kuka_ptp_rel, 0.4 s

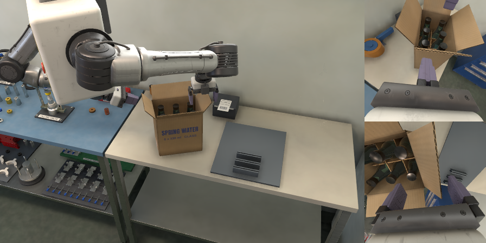R joints 80 2 -121 80 84 -58 6, 472 45 1137, 0 0 -100, 97 -23 0, 94. L joints -52 15 -14 128 -32 -14 32, 203 175 1123, 86 -20 -47, -23 -97 0, 0. Torso joints 713. Base. Camera -31 -1027 2039, 27 71 -66, 93 -37 -3

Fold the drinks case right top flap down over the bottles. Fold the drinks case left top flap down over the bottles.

R: PTP_REL {A1 0.21, A2 0.01, A3 -0.13, A4 0.23, A5 0.13, A6 0.07, A7 0.14}
L: PTP_REL {A1 -0.09, A2 -0.02, A3 0.01, A4 0.22, A5 0.34, A6 -0.13, A7 -0.39}
L: GRIP(0.2)
SET_torso({t1 -6.6})
